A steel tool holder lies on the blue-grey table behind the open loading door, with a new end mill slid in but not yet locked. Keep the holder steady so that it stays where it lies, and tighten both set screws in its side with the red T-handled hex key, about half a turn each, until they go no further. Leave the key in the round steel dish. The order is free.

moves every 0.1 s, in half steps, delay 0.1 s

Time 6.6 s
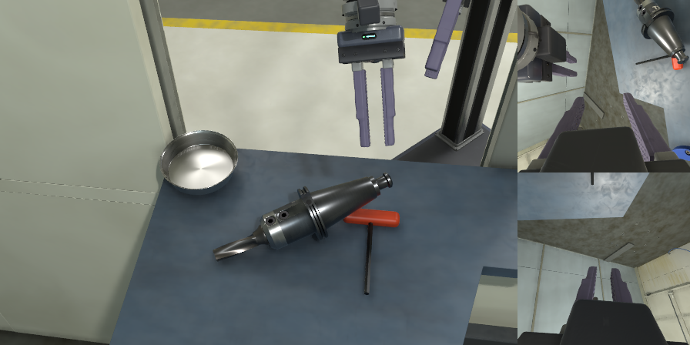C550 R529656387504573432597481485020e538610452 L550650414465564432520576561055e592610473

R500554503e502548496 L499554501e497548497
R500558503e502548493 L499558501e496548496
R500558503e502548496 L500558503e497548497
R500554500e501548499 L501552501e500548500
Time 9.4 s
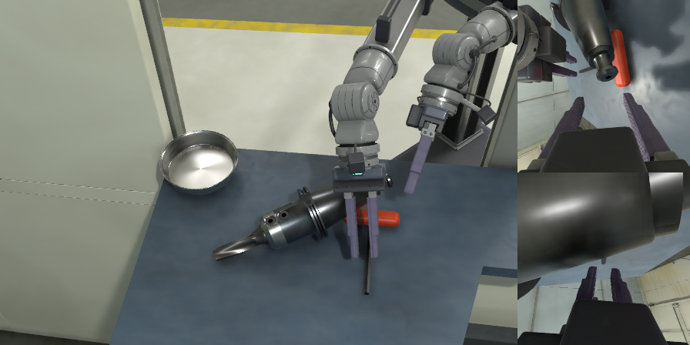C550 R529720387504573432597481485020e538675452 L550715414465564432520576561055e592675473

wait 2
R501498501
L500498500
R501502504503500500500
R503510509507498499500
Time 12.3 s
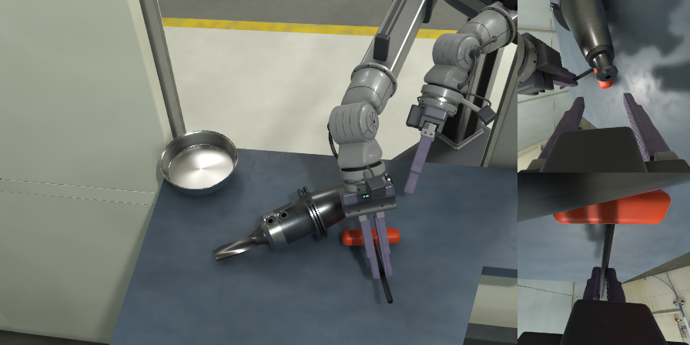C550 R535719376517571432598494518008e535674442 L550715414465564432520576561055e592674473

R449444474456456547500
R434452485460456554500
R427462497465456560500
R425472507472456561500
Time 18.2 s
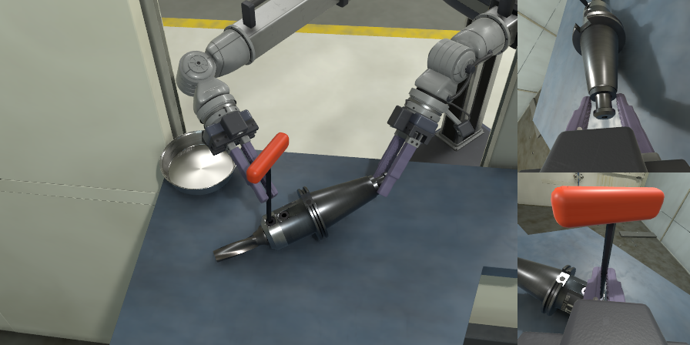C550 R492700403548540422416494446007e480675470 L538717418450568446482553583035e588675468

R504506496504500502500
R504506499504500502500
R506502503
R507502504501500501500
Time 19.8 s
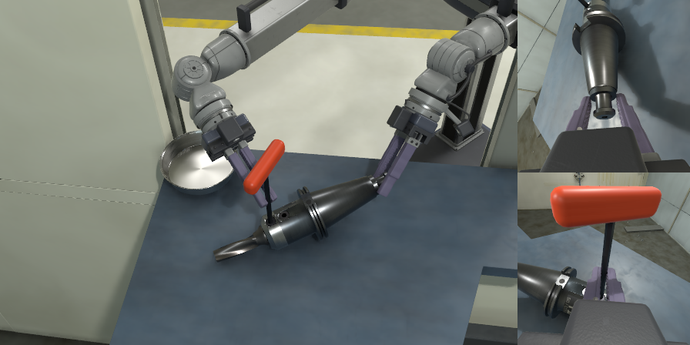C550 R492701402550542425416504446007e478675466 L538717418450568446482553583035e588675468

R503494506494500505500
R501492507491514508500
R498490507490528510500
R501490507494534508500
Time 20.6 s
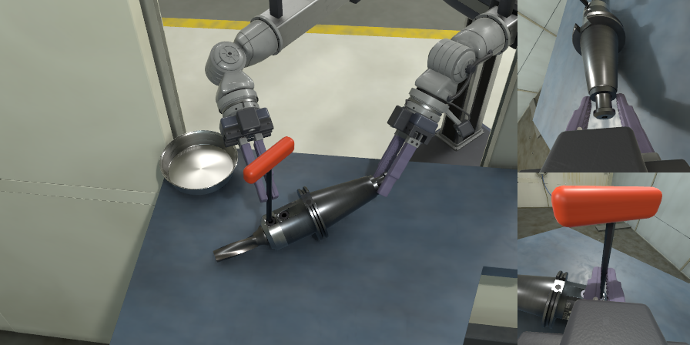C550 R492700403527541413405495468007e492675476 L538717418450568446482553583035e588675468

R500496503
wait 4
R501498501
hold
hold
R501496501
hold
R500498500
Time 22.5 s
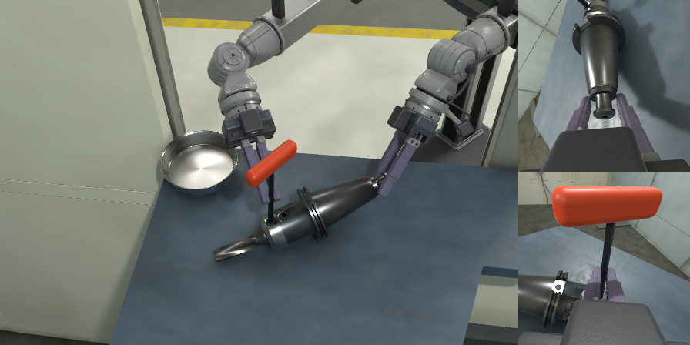C550 R493701402527542413406494468007e493675475 L538717418450568446482553583035e588675468

R506500503503500497500
R503502500507500490500
R496504498511500482500
R494504497511498482500
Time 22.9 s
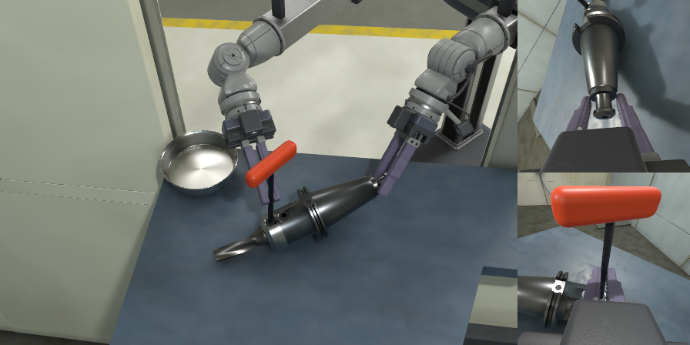C550 R492701402528543414405499468007e492675474 L538717418450568446482553583035e588675468

hold
hold
R503504500504500499500
hold
hold
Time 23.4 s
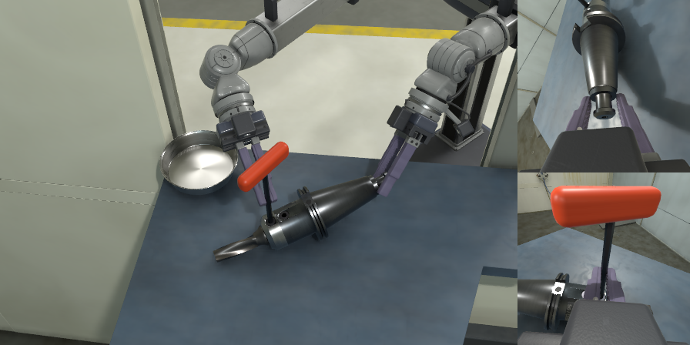C550 R491701402530543415405504468007e490675473 L538717418450568446482553583035e588675468

R503496503499498501500
R503490506494498505500
R503488506493500510500
R503488506491500514500
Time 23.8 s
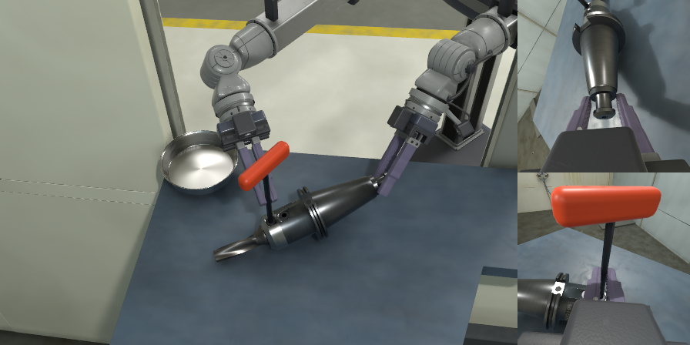C550 R492701402530541414405501467007e491675474 L538717418450567446482553583035e589675468

R501492504
hold
hold
R500496503
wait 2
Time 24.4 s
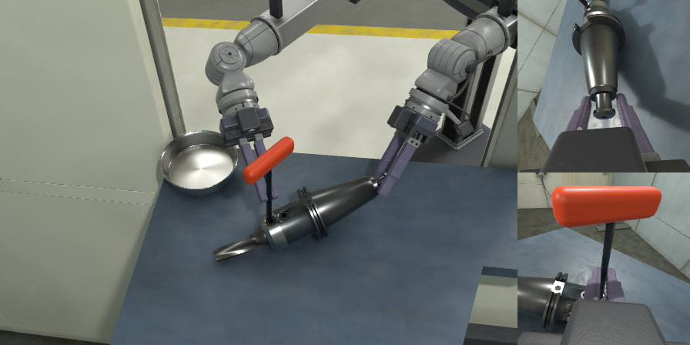C550 R492700403528540413406495468007e492675475 L538717418450568446482553583035e588675468

R500496503
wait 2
R500496503499492501500
R500496503499484501500
R499496501500478500500
R500496503500480500500
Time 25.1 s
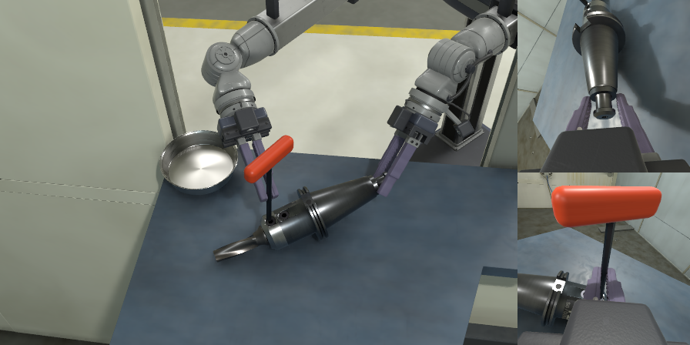C550 R492700403533540415408494461007e488675474 L538717418450568446482553583035e588675468

R500496503500486500500
hold
hold
hold
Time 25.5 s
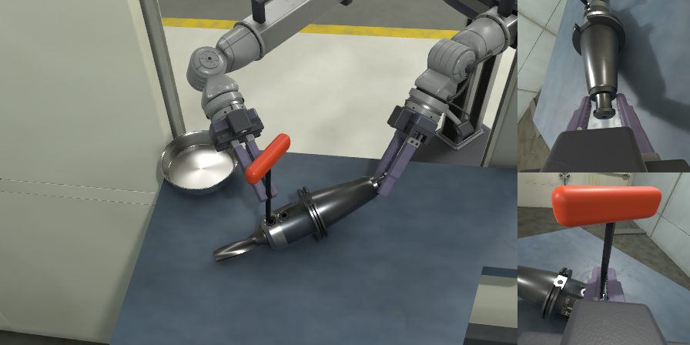C550 R492700403540540418412494454007e484675472 L538717418450568446482553583035e588675468

hold
hold
R501496499
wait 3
R501500501501500501500
R501504501504500502500
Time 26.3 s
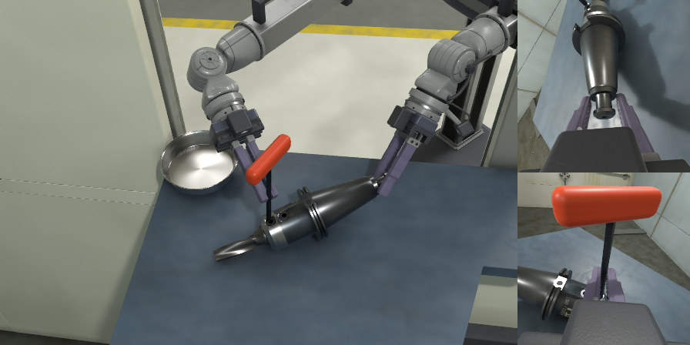C550 R492700402540540418412494454007e485675472 L538717418450568446482553583035e588675468

R503506500504500502500
R503504500504500502500
R504502502
R507500504
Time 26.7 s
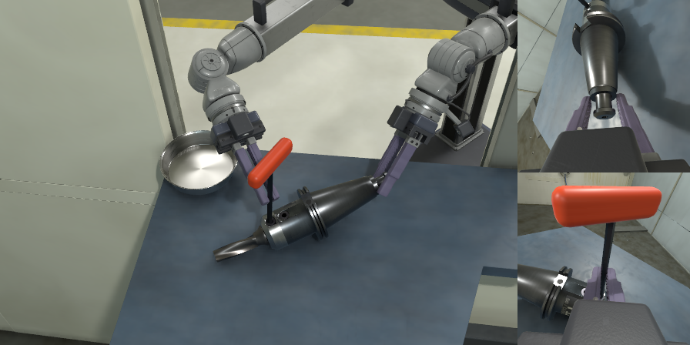C550 R492701402540542419412494454007e485675471 L538717418450568446482553583035e588675468

R508498506
R507498504
R507498504
R507498504503500497500
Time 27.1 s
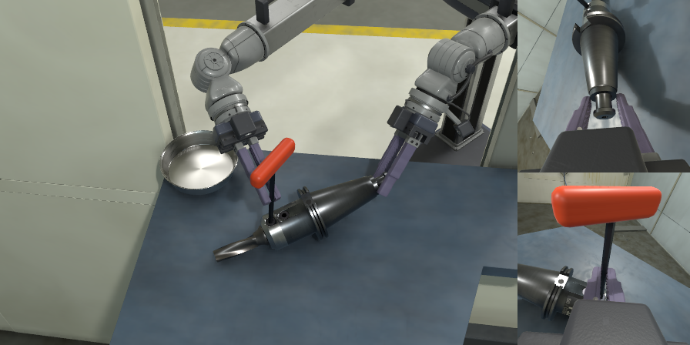C550 R493701402539542418411494454007e486675472 L538717418450568446482553583035e588675468

R506500503504500496500
R504500502506498492500
R499502499509498486500
R496502498512498483500
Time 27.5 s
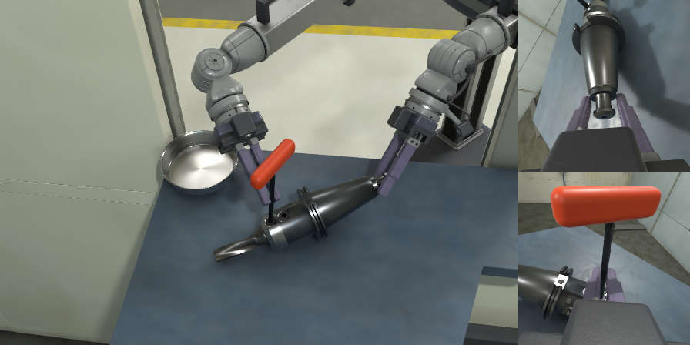C550 R493702402540543419411496454007e485675471 L538717418450568446482553583035e588675468

hold
R501500501
hold
hold
R493502501509498492500
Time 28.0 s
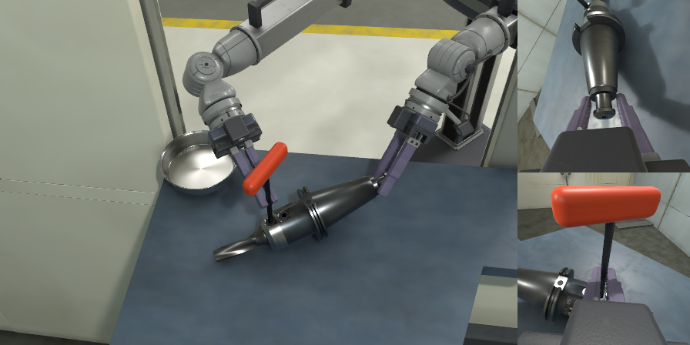C550 R492702402543544421411504454007e483675469 L538717418450568446482553583035e588675468

R487506501515498484500
R486508502518504481500
R490508507515512486500
R495506510509524495500
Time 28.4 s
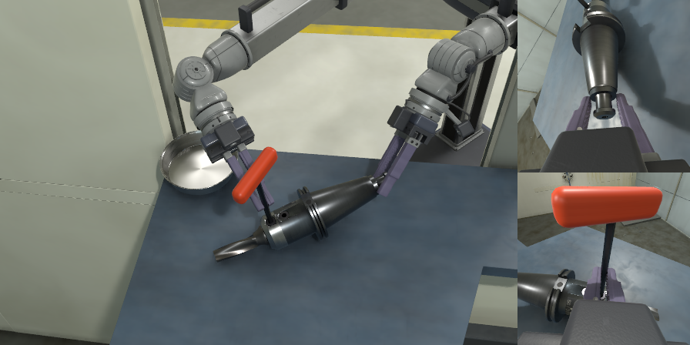C550 R490703401546545423411517457007e479675467 L538717418450568446482553583035e588675468

R500504508504536499500
R500504506504550502500
R500504506504562502500
R498504504504568502500
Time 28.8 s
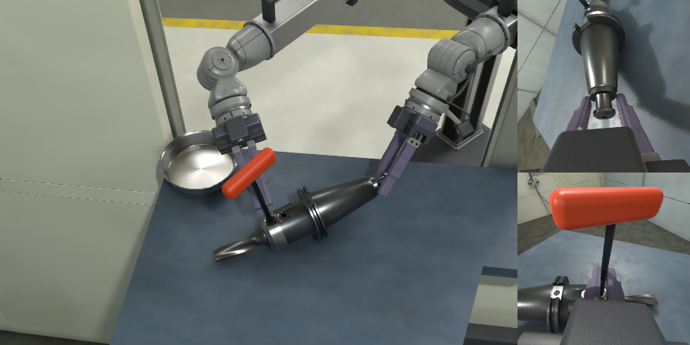C550 R489703401519546413402518488007e495675474 L538717418450568446482553583035e588675468

R500504503503568503500
R500502503503568503500
R499500501503566506500
R499500501503558506500
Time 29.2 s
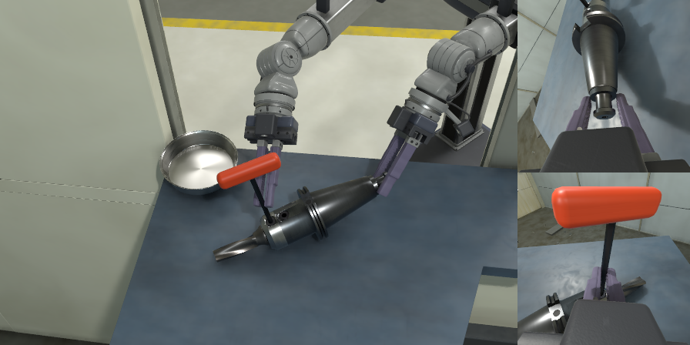C550 R489704402475547415407514535007e519675475 L538717418450568446482553583035e588675468

R500500500503548506500
R500500500503546503500
R500500500503546503500
R500500500504546504500
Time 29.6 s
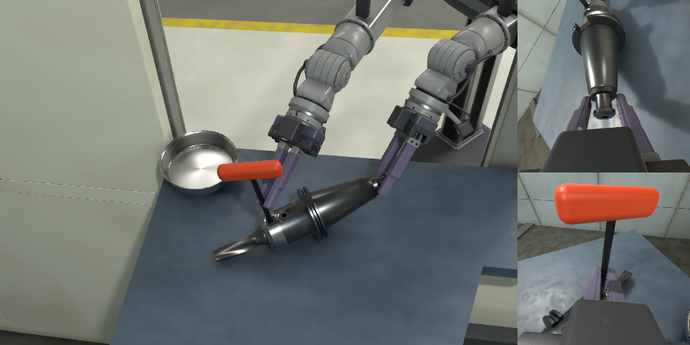C550 R489704402447547429423509564007e534675468 L538717418450568446482553583035e588675468

R500500500506546503500
R499500501506546503500
R499498501503538503500
R499492501499516501500
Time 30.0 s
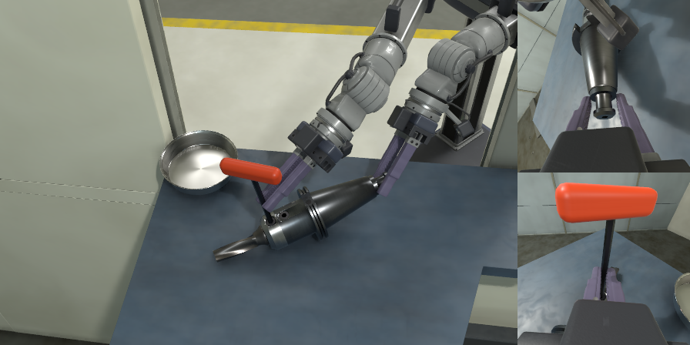C550 R488704402427546450445504584007e544675457 L538717418450568446483553583035e588675468

R501486501494494503500
R500478503491486505500
R500470503491488508500
R501478501494486505500
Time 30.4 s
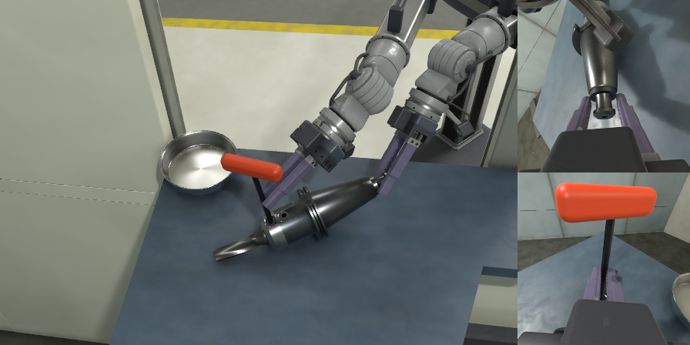C550 R488701402428542444441506580007e544675460 L538717419450568446482553583035e588675468

R500486500498480504500
R500492500500474503500
R501492499500470503500
R503492500499470501500
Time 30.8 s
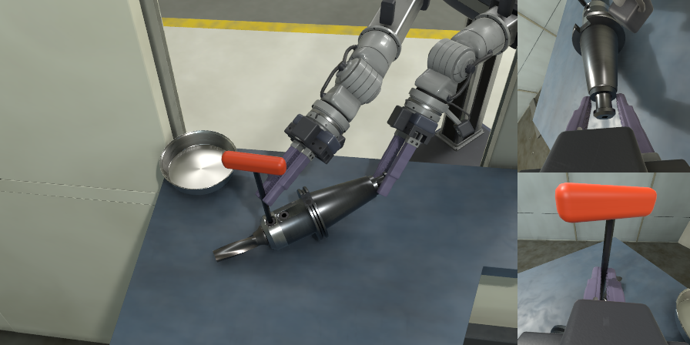C550 R489700402438540433428505569007e539675467 L538717419450568446482553583035e588675468

R501492501499468501500
R501494501500468503500
R500494500500468503500
R501494499500468503500
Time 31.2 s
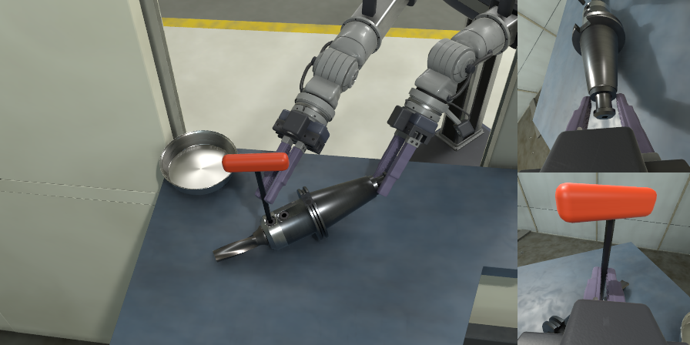C550 R489699402453539421415504552007e531675473 L538717419450568446482553583035e588675468

R503496500500468503500
R503496500501466504500
R504496499501466504500
R504496499500466503500
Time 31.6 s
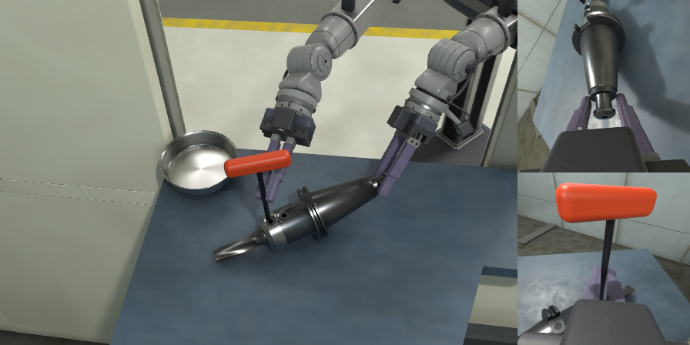C550 R489699401471538412405501532007e522675477 L538717419450568446482553583035e588675468

R506498500500466503500
R506498500501466504500
R506500500501466504500
R506500500503464506500
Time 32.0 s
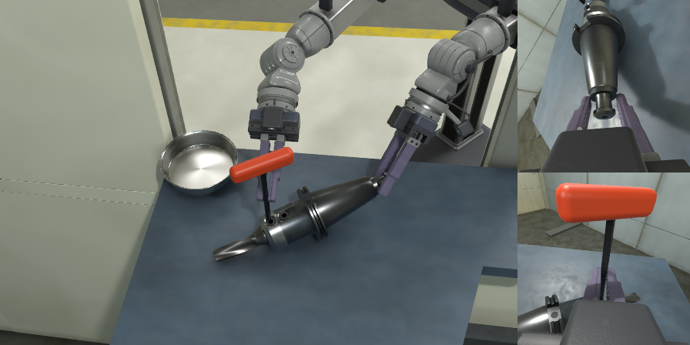C550 R491699401491539408400499509007e512675478 L538717419450568446482553583035e588675468

R506500503503466506500
R506500503501470504500
R504500502501476504500
R503500500500482503500
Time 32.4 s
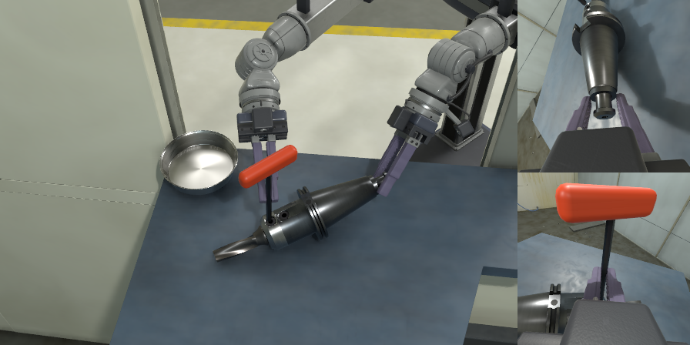C550 R491700401508539408401495490007e504675477 L538717419450568446482553583035e588675468

R504498502501490501500
hold
R500498503500498500500
hold
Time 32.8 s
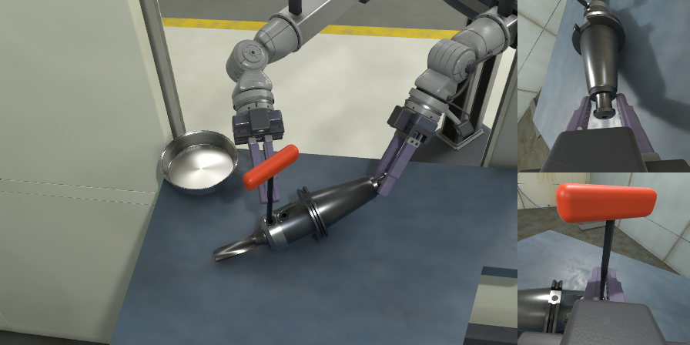C550 R492700401514540409402494483007e500675477 L538717419450568446482553583035e588675468

hold
hold
R501500501501500501500
R501502501503498500500
R501504501503498500500
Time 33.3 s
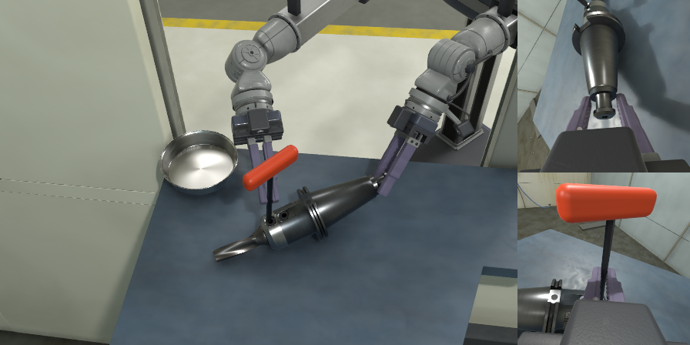C550 R492700401514541410402494482007e500675476 L538717419450568446482553583035e588675468

R501504501503500500500
R506502500503500500500
R507500502
R508498503
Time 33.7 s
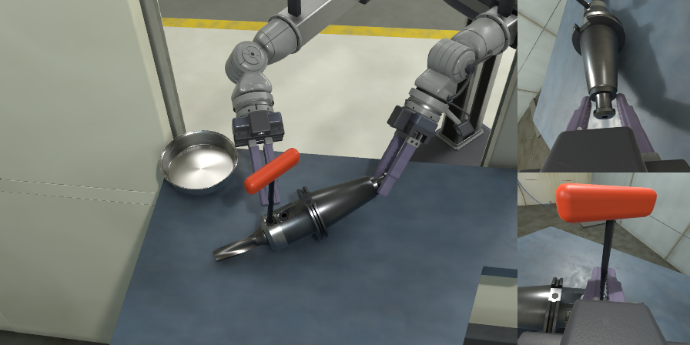C550 R492701401514542410402494482007e500675476 L538717419450568446482553583035e588675468

R508498503
R507498502
R507498502502500496500
R504500502503500494500
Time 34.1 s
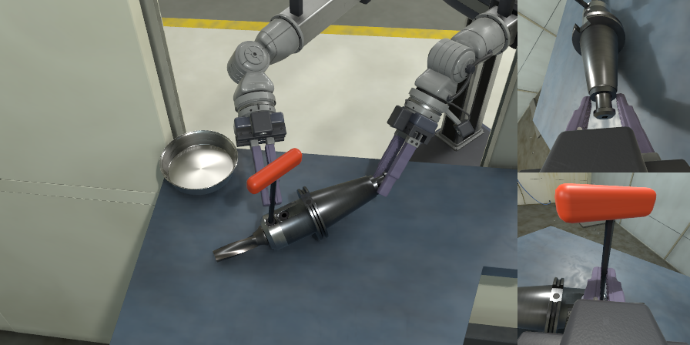C550 R493701401514542410402494482007e501675476 L538717419450568446482553583035e588675468

R503500500505498490500
R499502499505498485500
R494502500506500483500
R497502500505500487500
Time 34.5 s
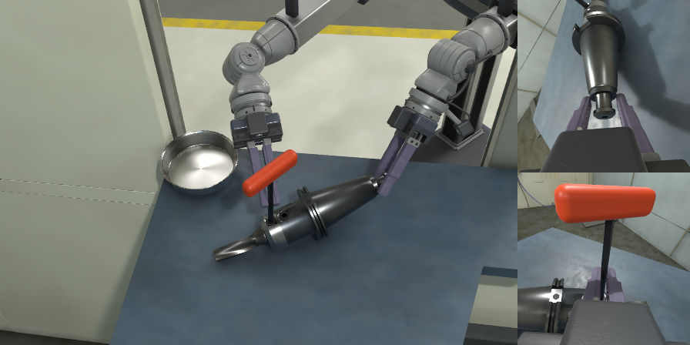C550 R492702400517543411402502482007e498675475 L538717419450568446482553583035e588675468

hold
hold
hold
R493504504506500489500
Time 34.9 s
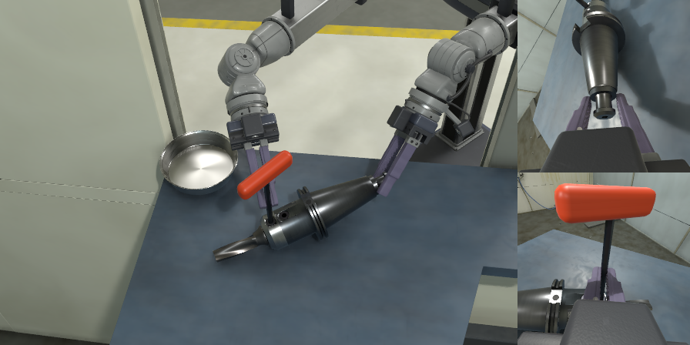C550 R491702400518543412402504482007e497675474 L538717419450568446482553583035e588675468

R486506508509500481500
R487508509511506479500
R492510512510512485500
R498508510507524493500
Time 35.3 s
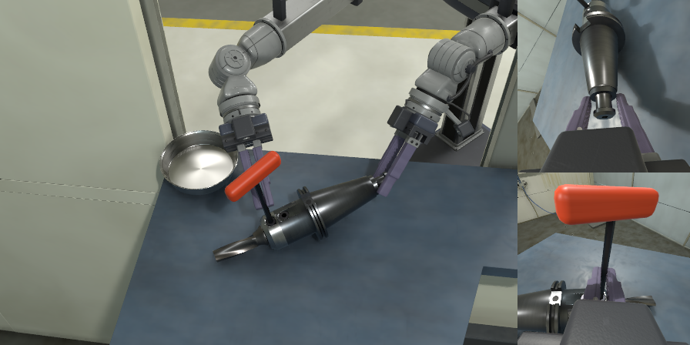C550 R489703401520545413402517486007e494675474 L538717418450568446483553583035e588675468

R500506508506534497500
R501504507504548502500
R500504506504558502500
R501504504504562504500
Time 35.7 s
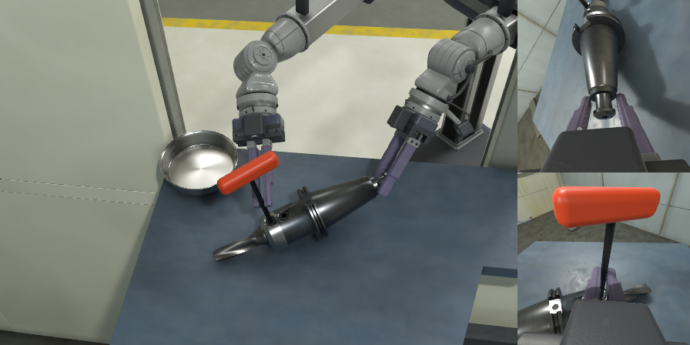C550 R489703402492546411403516517007e510675477 L538717418450568446483553583035e588675468

R500504503504558504500
R501502501504552504500
R500500500504548504500
R500500500504544504500
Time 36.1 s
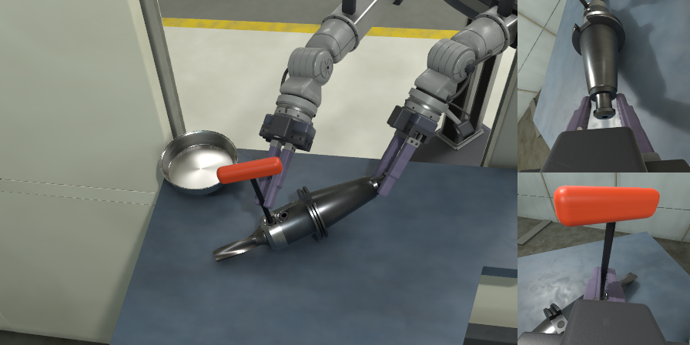C550 R489704402458546422416511553007e528675472 L538717418450568446483553583035e588675468

R500500500504544504500
R500500500506546503500
R500500500506548503500
R499500501504544502500
